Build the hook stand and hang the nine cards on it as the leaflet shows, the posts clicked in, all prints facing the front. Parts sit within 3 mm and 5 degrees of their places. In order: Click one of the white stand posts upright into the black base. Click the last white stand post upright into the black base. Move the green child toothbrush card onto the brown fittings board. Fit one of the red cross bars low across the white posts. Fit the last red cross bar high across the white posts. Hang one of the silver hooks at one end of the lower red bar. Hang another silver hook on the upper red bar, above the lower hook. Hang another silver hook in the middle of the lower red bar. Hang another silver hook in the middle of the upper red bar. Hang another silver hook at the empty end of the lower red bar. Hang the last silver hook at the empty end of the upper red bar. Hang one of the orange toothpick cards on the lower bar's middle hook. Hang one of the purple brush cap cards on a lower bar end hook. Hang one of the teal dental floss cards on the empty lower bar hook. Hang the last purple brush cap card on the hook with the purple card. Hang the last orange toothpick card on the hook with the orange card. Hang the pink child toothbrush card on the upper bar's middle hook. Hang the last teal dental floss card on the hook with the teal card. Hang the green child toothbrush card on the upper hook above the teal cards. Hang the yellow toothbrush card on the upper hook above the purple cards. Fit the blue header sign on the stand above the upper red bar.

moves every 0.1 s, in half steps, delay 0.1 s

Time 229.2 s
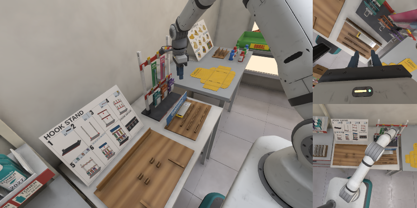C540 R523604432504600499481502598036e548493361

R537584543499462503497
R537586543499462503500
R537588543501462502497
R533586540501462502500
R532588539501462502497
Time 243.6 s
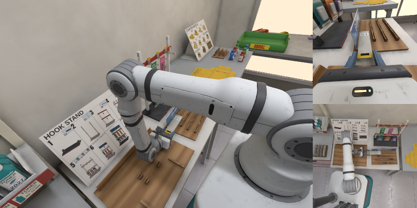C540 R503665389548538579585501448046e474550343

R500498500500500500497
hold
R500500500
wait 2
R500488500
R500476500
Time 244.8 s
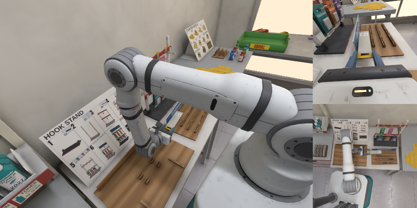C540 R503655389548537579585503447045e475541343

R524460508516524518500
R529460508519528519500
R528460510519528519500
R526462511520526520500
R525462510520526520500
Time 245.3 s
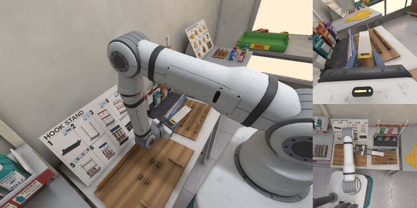C540 R510645391560535572568524431045e479532347

R525462510521528517500
R524464511521528517500
R522464512521526517500
R524464511521526517500
R524464511523526516500
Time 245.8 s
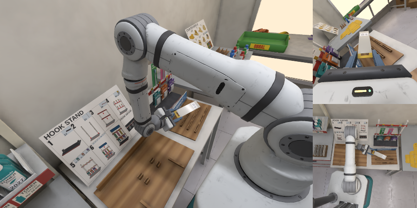C540 R517635394571534562543549424045e485524352

R522466512523526516500
R520466513523526516500
R520466513523528516500
R520466513521528515500
R519466514521526515500
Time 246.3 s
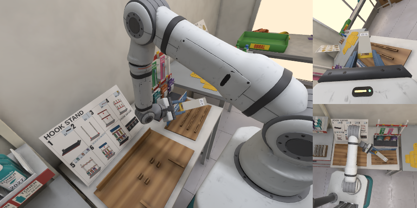C540 R523625398580535549512570430045e494514357

R518468512523526516500
R518468512524526515500
R519468514523526514500
R519468514523526514500
R518468512523526514500
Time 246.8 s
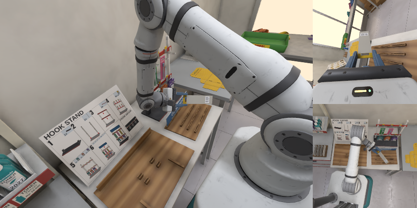C540 R528617401585537537488583445045e500508359

R516470513523526514500
R517470515523528514500
R517470515525528512500
R515468516525526512500
R514468515525526512500
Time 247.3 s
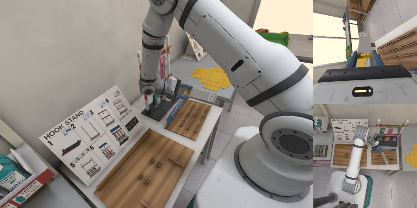C540 R532609405588542524465589470045e508501361

R516470513525526512500
R515472516522528512500
R514470517522528512500
R514470517524528511500
R514472517524528511500
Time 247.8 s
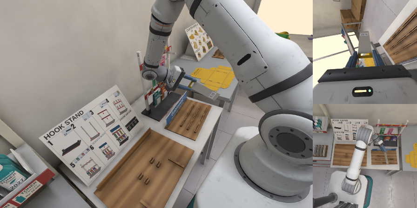C540 R536601410587549511451587501045e516495362

R511472517524526511500
R509474518524528511500
R509474518524528511500
R509476521524528508500
R509478521524528508500
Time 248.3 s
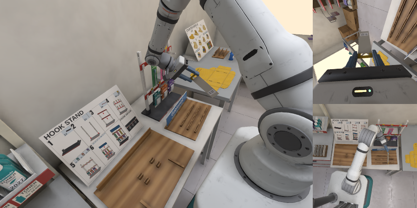C540 R539594414583556500447578533045e523491363

R507478522523528509500
R504478521523528509500
R503480522524530511500
R502480525524530511500
R502482525523530509500
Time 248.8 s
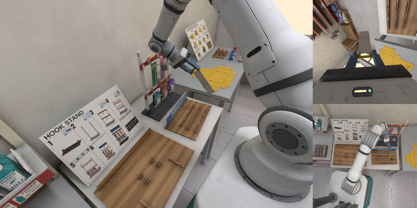C540 R540588420576564492454563563045e529489364

R499484524522528507500
R496484527520528509500
R497484528521530510500
R495486529521532510500
R494488530520532509500
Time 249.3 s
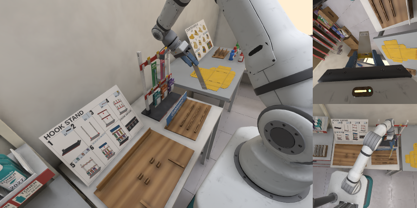C540 R540583427567573486470544585045e533489366

R492490532520530509500
R490490533520530509500
R489490534520532509500
R487492535520532509500
R483496537518532510500
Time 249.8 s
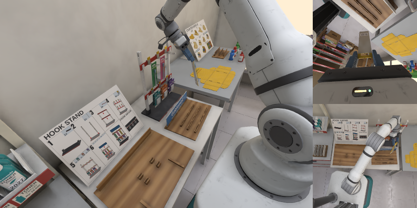C540 R537580436555582482494525597045e536492370

R483496537518532510500
R482498538518532510500
R478498540517532511500
R477500541517532511500
R475502542517532511500
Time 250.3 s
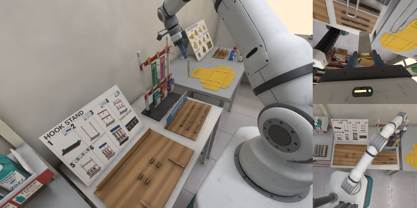C540 R532579447541589481523510597045e537497375

R472504545515534512500
R470506546515532512500
R472508542514528510500
R475506535511524510500
R481504526507518507500
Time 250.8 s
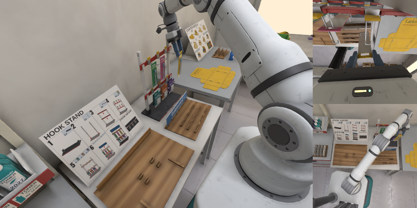C540 R525580458526595484550501587045e537507382

R488504518506510506500
R495502508504504502500
hold
hold
R500500500
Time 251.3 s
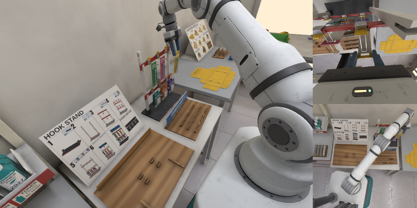C540 R522581463521597486558500582045e537511384

hold
R496498501
R491498504
R488498508
R487498509
R487500509499500503500
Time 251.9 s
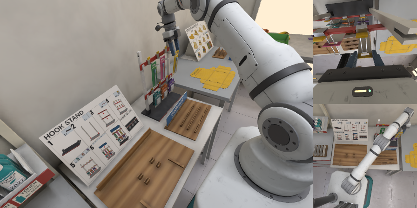C540 R520581463521597486558499582045e536513384

R488502508
R488506508
R485506510503500501500
R483504511506500506500
R484502513508500512500
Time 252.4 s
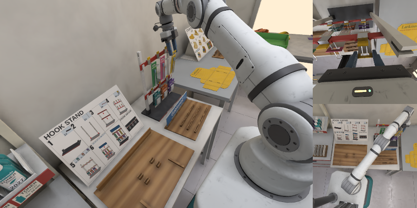C540 R516582466519597487558500582045e534518386

R488500510510500515500
R489500509513500516500
R492498505510500512500
R495498503505500508500
hold
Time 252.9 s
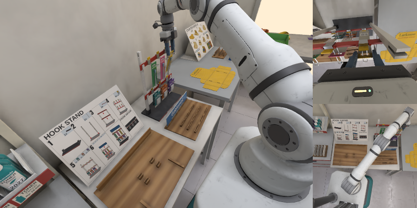C540 R513582469507600495558500582045e537512384

hold
R500500500
hold
hold
R498500501501500502500
R495500503502500503500
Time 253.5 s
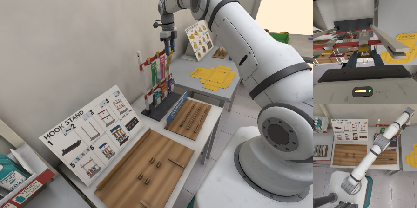C540 R512582469506600495558500582045e537512384

R495502503503500505500
R495502503
R497500502501500502500
R498500501501500502512
hold
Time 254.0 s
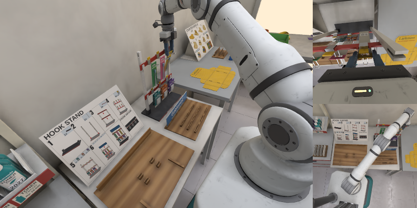C540 R511583470504600497558500582045e537511384

hold
hold
hold
hold
hold
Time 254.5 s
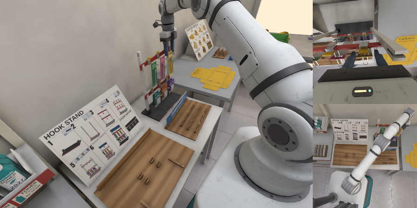C540 R511583470503600498558500582057e537511384

hold
hold
hold
hold
hold
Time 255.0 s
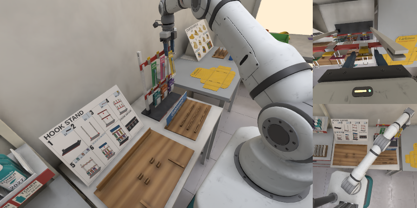C540 R511583470503600497558500582057e537511384

hold
hold
hold
hold
hold
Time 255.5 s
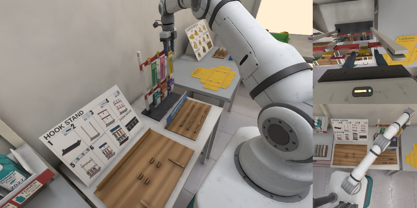C540 R511583470503600497558500582057e537511384

hold
hold
hold
hold
hold
